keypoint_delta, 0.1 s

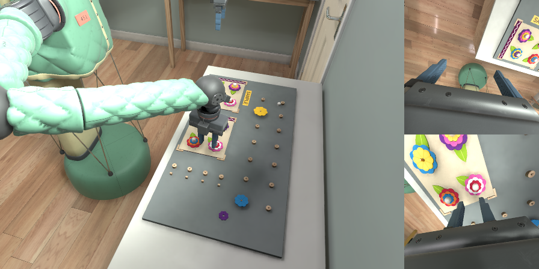R 22 678 617, 0 100 1, 90 0 -44, 34. L 81 531 1192, 0 100 0, -21 0 -98, 110. Camera 739, 0 72 69, 100 0 0

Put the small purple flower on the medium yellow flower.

R509501447502500501499500495 L500500500500500500500500500
